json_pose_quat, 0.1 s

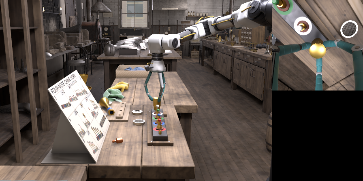R 421 -471 92, 0 0 -100, -1 -100 0, 35, tips 0 -24 198, 22 8 199, -17 15 198. Base. Camera 1003 916 471, -31 -93 -22, -95 32 -1
{"arm": {"position": [0.421, -0.471, 0.092], "rotation": [0.001, -1.000, 0.007, 0.000], "gripper": 0.035, "thumb": [0.000, -0.024, 0.198], "index": [0.022, 0.008, 0.199], "middle": [-0.017, 0.015, 0.198]}, "base": [0.000, 0.000, 0.000]}

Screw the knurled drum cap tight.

{"arm": {"position": [0.421, -0.470, 0.093], "rotation": [0.001, -0.997, 0.078, 0.000], "gripper": 0.020, "thumb": [0.000, -0.005, 0.192], "index": [-0.008, 0.000, 0.189], "middle": [0.001, -0.007, 0.189]}}
